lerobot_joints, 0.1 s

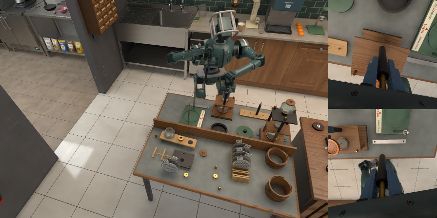R joints 124 54 -83 120 126 -108 88, 310 -203 422, 1 0 -100, -26 -97 0, 18. L joints 104 0 -100 73 -75 84 -135, 467 -70 255, 1 -1 -100, -46 -89 0, 18. Torso joints 398. Base. Camera 1648 -740 1480, -68 8 -73, 17 98 -5
{"right_j1.pos": 124.2, "right_j2.pos": 54.2, "right_j3.pos": -83.3, "right_j4.pos": 120.3, "right_j5.pos": 125.8, "right_j6.pos": -107.8, "right_j7.pos": 88.1, "right_grip.pos": 16, "left_j1.pos": 103.7, "left_j2.pos": -0.1, "left_j3.pos": -99.6, "left_j4.pos": 73.4, "left_j5.pos": -74.6, "left_j6.pos": 84.5, "left_j7.pos": -135.4, "left_grip.pos": 16, "t1.pos": 398.2, "forward.pos": 0.0, "left.pos": 0.0, "turn_left.pos": 0.0}

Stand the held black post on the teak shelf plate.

{"right_j1.pos": 124.2, "right_j2.pos": 54.2, "right_j3.pos": -83.3, "right_j4.pos": 120.2, "right_j5.pos": 125.8, "right_j6.pos": -107.9, "right_j7.pos": 88.0, "right_grip.pos": 0, "left_j1.pos": 103.6, "left_j2.pos": 0.0, "left_j3.pos": -99.7, "left_j4.pos": 73.5, "left_j5.pos": -74.7, "left_j6.pos": 84.3, "left_j7.pos": -135.4, "left_grip.pos": 31, "t1.pos": 398.0, "forward.pos": 0.1, "left.pos": 0.0, "turn_left.pos": 0.0}
